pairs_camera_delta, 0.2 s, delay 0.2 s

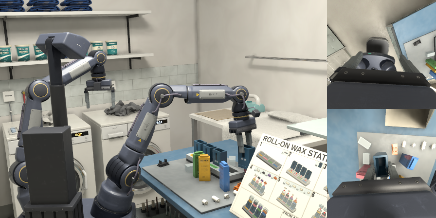R 333 161 1474, 15 99 5, -82 15 -56, 35. L -297 -18 1721, 4 98 20, 100 -3 -7, 110. Base. Camera 622, -4 -98 -20

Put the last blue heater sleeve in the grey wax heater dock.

R: position x=-46 y=-2 z=+58 rotation rx=+0.6 ry=+7.7 rz=+2.0 grip=-5 | L: position x=+0 y=+0 z=+0 rotation rx=+0.0 ry=+0.0 rz=-0.1 | base forward=+0 left=+0 turn_left=+0.0
